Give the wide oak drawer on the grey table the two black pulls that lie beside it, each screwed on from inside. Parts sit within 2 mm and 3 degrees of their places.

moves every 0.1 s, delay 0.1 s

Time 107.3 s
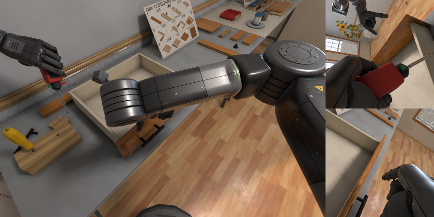C550 R491597324490599513567497575072t515488623i515606624m507544574r490540566l478539560e556546310 L408579357530582548410508542015t521468623i524426626m505451612r490463602l479460600e370549272 E505548

L478487489517512502500
L480487491517512503500
L482486494517511503500
L483484494517511503500
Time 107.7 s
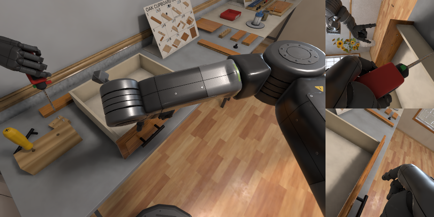C550 R491597324490599513567497575072t515488623i515606624m507544574r490540566l478539560e556546310 L401574355536571561417495556015t521468623i524426626m505451612r490463602l479460600e368549267 E505548

L484482495517510503500
L486482494516509503500
L489484494513507503500
L492486495509505503500
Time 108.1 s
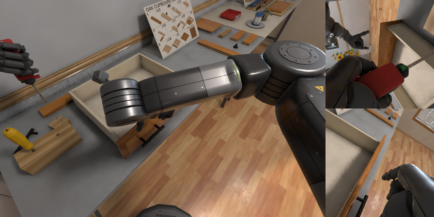C550 R491597324490599513567497575072t515488623i515606624m507544574r490540566l478539560e556546310 L395569354541560569424481562015t521468623i524426626m505451612r490463602l479460600e367549265 E505548

L497491497505503502500
L499495498
hold
hold
hold
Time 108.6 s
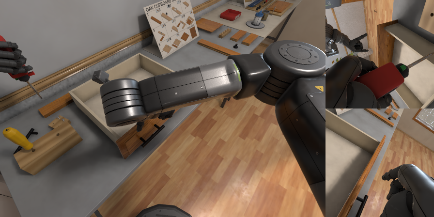C550 R491597324490599513567497575072t515488623i515606624m507544574r490540566l478539560e556546310 L394566353543556571427475564015t521468623i524426626m505451612r490463602l479460600e366549263 E505548

hold
B500499504
B501498510
B502497518
B503496523
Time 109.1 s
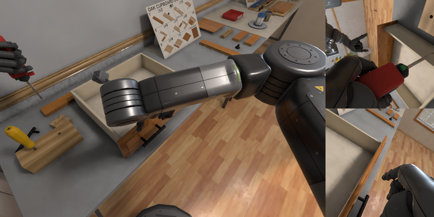C550 R491597324490599513567497575072t515488623i515606624m507544574r490540566l478539560e557546310 L394566353543556571427476564015t521468623i524426626m505451612r490463602l479460600e366549263 E505548

B503494529
B503493534
B504492540
B505492545
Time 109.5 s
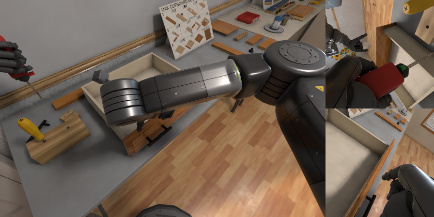C550 R491597324490599513567497575072t515488623i515606624m507544574r490540566l478539560e557546310 L394566353543556571427476564015t521468623i524426626m505451612r490463602l479460600e366549263 E505548

B505491550
B505490555
B506489559
B507488565
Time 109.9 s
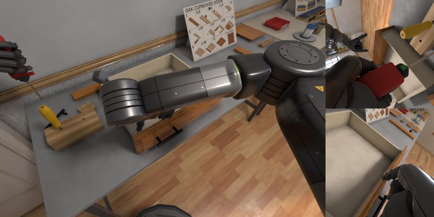C550 R491597324490599513567497575072t515488623i515606624m507544574r490540566l478539560e557546310 L394566353543556571427476564015t521468623i524426626m505451612r490463602l479460600e367549263 E505548

B507487568
B508486573
B508486575
B509485579
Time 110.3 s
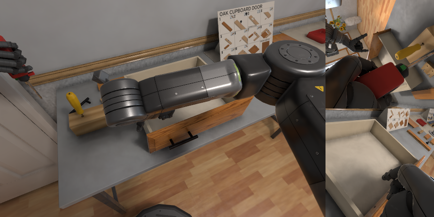C550 R491597324490599513567497575072t515488623i515606624m507544574r490540566l478539560e558546308 L394566353543556571427476564015t521468623i524426626m505451612r490463602l479460600e367549267 E505548

B509485582
B509484584
L502498499 B509484587
B510483590
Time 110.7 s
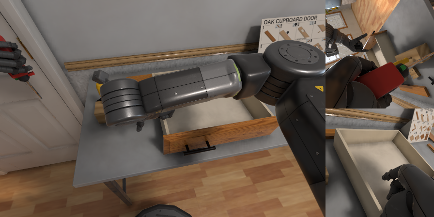C550 R491597324490599513567497575072t515488623i515606624m507544574r490540566l478539560e558546308 L394566353543556571427476564015t521468623i524426626m505451612r490463602l479460600e367549267 E505548

B510484590
B510483591
B510483591
B510483592
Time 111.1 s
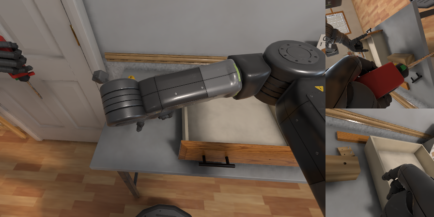C550 R491597324490599513567497575072t515488623i515606624m507544574r490540566l478539560e558546308 L394566353543556571427476564015t521468623i524426626m505451612r490463602l479460600e367549267 E505548

B510483591
B510483591
B510483590
B510484589
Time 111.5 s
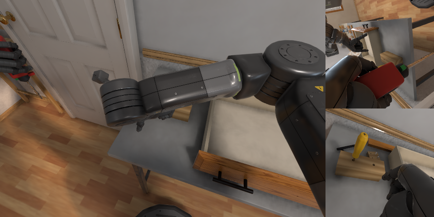C550 R491597324490599513567497575072t515488623i515606624m507544574r490540566l478539560e556546310 L394566353543556571427476564015t521468623i524426626m505451612r490463602l479460600e366549263 E505548

B510484588
B510484586
B509485583
B508485580
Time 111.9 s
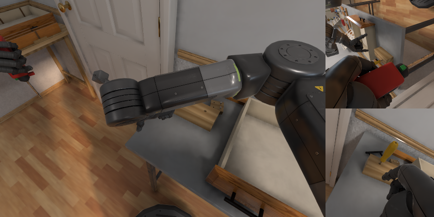C550 R491597324490599513567497575072t515488623i515606624m507544574r490540566l478539560e556546310 L394566353543556571427476564015t521468623i524426626m505451612r490463602l479460600e366549263 E505548

B508486577
B508486572
B508487570
B507488566
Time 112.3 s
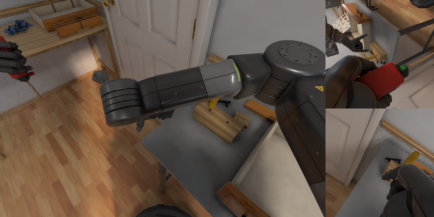C550 R491597324490599513567497575072t515488623i515606624m507544574r490540566l478539560e556546310 L394566353543556571427476564015t521468623i524426626m505451612r490463602l479460600e366549263 E505548

B507489562
B506489556
B505490552
B504491547
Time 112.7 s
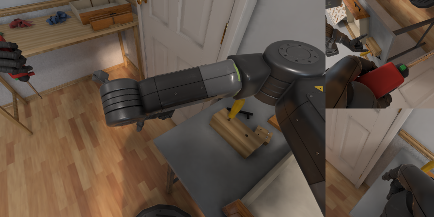C550 R491597324490599513567497575072t515488623i515606624m507544574r490540566l478539560e557546309 L394566353543556571427476564015t521468623i524426626m505451612r490463602l479460600e367549265 E505548

B504492542
B504493536
B503494530
B503495525
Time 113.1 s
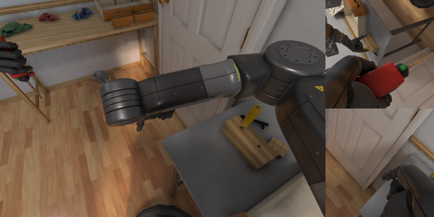C550 R491597324490599513567497575072t515488623i515606624m507544574r490540566l478539560e556546310 L394566353543556571427476564015t521468623i524426626m505451612r490463602l479460600e366549263 E505548

B502497519
B501498513
B501499507
hold
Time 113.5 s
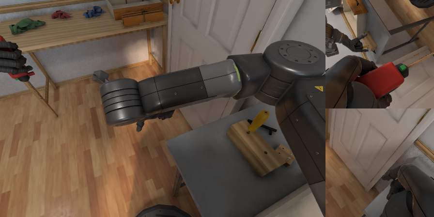C550 R491597324490599513567497575072t515488623i515606624m507544574r490540566l478539560e556546310 L394566353543556571427476564015t521468623i524426626m505451612r490463602l479460600e366549263 E505548

hold
hold
hold
hold
R504500501499503502500
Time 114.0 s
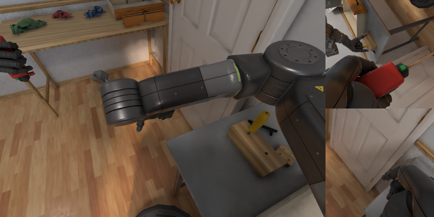C550 R491597324490599513567497575072t515488623i515606624m507544574r490540566l478539560e556546310 L394566353543556571427476564015t521468623i524426626m505451612r490463602l479460600e366549263 E505548

R506502505499507504500e505498500
R510505509497512507500e508493499
R513507513497515509500e513491499
R516508515496517512500e517492498
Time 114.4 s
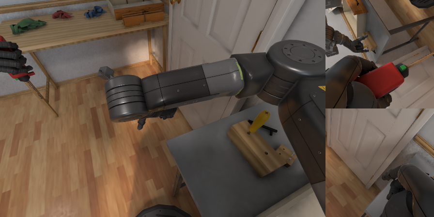C550 R493599326485598512574503567072t515488623i515606624m507544574r490540566l478539560e560545310 L394567353543556571427476564015t521468623i524426626m505451612r490463602l479460600e366549263 E505548

R517509517496517513500e521495498
R518507518497517513500e522494497
R519509519497517513500e523502497
R520508519497517512500
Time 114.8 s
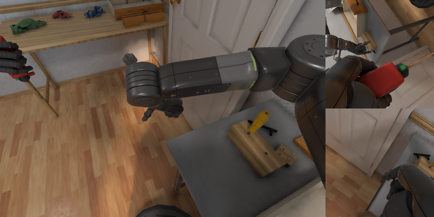C550 R498602333472595512585518549072t515488623i515606624m507544574r490540566l478539560e568543309 L394566353543556571427476564015t521468623i524426626m505451612r490463602l479460600e366549263 E505548

R521508519497517512500
R522508519497517512500
R524508519498518512500
R524508519498518512500
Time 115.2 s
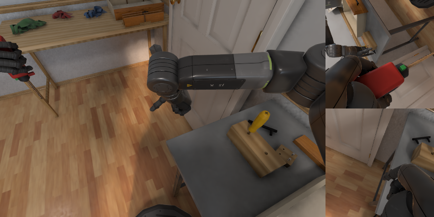C550 R505606341461591516590534528072t515488623i515606624m507544574r490540566l478539560e578548307 L394566353543556571427476564015t521468623i524426626m505451612r490463602l479460600e366549263 E505548

R525508519499518511500
R526508518498518510500
R526507518499519510500
R526507518499519510500
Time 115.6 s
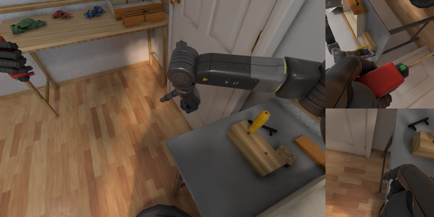C550 R513609348454586523589545509072t515488623i515606624m507544574r490540566l478539560e584552305 L394566353543556571427476564015t521468623i524426626m505451612r490463602l479460600e366549263 E505548

R527506517499519510500
R527506516498519509500
R527505516498520509500e513513493
R527505516498520508500e511514493
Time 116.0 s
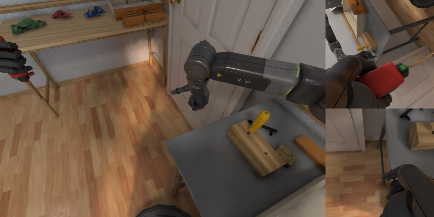C550 R522611355450580533582556487072t515488623i515606624m507544574r490540566l478539560e591556302 L393566353543556571427476564015t521468623i524426626m505451612r490463602l479460600e366549263 E505548

R526505515498520508500
R526504514498520507500
R525504512498520507500
R525503512498520507500
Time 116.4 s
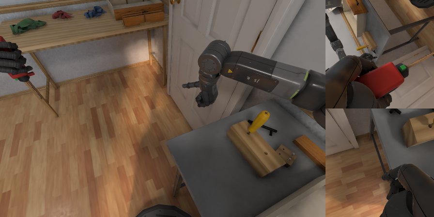C550 R533613362453576545567564463072t515488623i515606624m507544574r490540566l478539560e596561299 L393567353543556571427476564015t521468623i524426626m505451612r490463602l479460600e366549263 E505548

R524502511497520507500
R522501511497520507500
R521501510497520506500
R521501509497520506500
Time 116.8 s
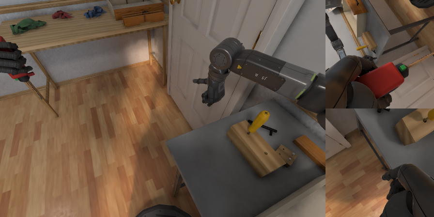C550 R541614367458574552552567446072t515488623i515606624m507544574r490540566l478539560e597562297 L393567353543556571427476564015t521468623i524426626m505451612r490463602l479460600e366549263 E505548

R520500508497520506500
R520499508496521506500
R520499508496521506500
R518498507496520506500
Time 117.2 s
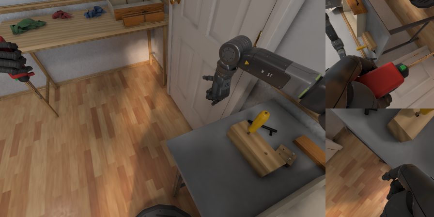C550 R549615371469574560527567431072t515488623i515606624m507544574r490540566l478539560e598563296 L393567353543556571427476564015t521468623i524426626m505451612r490463602l479460600e366549263 E505548

R518499506496520506500
R516498505496520506500
R516498505496520506500
R515497504496519505500
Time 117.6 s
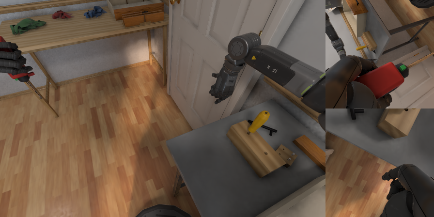C550 R556615374479575562503564423072t515488623i515606624m507544574r490540566l478539560e599564296 L393567353543556571427476564015t521468623i524426626m505451612r490463602l479460600e366549263 E505548

R516497503495520505500
R515496503495520506500
R514496503495520506500
R514496502495520506500
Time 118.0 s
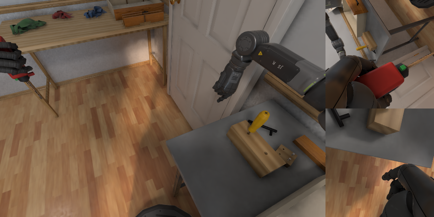C550 R561614375489578562481559422072t515488623i515606624m507544574r490540566l478539560e598564296 L393567353543556571427476564015t521468623i524426626m505451612r490463602l479460600e366549263 E505548

R513496501495520506500
R513495500495520506500
R512496500494520506500
R512496499494519506500
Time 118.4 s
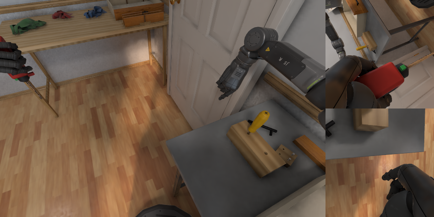C550 R566613376498582558457552426072t515488623i515606624m507544574r490540566l478539560e599563296 L393567353543556571427476564015t521468623i524426626m505451612r490463602l479460600e366549263 E505548

R512496499494519506500
R512496498494519507500
R512496497494520507500
R512497496493519507500
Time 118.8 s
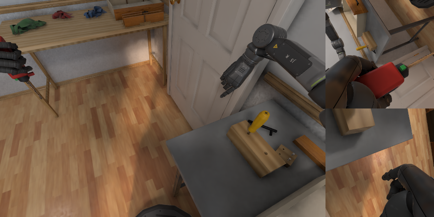C550 R570612376505586550436541436072t515488623i515606624m507544574r490540566l478539560e599563296 L393567353543556571427476564015t521468623i524426626m505451612r490463602l479460600e366549263 E505548

R512498495493519506500
R512499494492519507500
R512500493492519507500
R513502491492519507500
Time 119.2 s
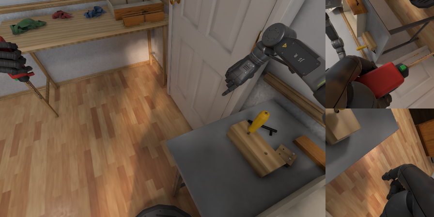C550 R575612374509591540418530450072t515488623i515606624m507544574r490540566l478539560e600564295 L393567353543556571427476564015t521468623i524426626m505451612r490463602l479460600e366549263 E505548

R513503490492518506500
R514505488491518507500
R515507486490517507500
R516510483490517507500
